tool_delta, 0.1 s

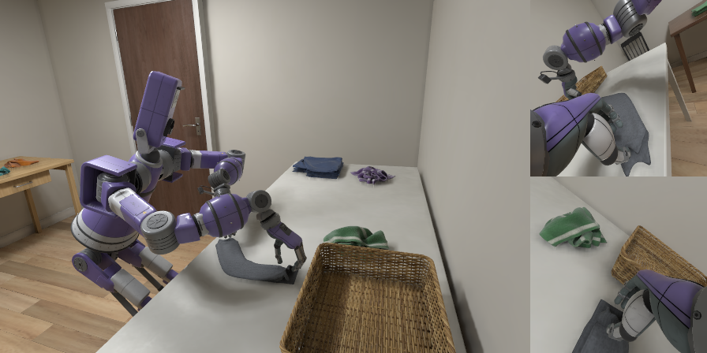R 47 566 892, -9 100 3, 93 9 -34, 37, tips 15 21 125, 21 73 125, 4 73 125, -13 73 121. L -178 566 1115, 6 98 -16, -30 17 94, 37, tips 15 -21 124, 21 -73 126, 4 -73 126, -12 -73 122. Base. Camera 1393, -1 30 95, 100 5 0

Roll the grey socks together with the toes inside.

R497494468495500498499t500500500i500500500m500500500r500500500 L499500471500500499499t500501500i500500500m500500500r500500500 B500500500
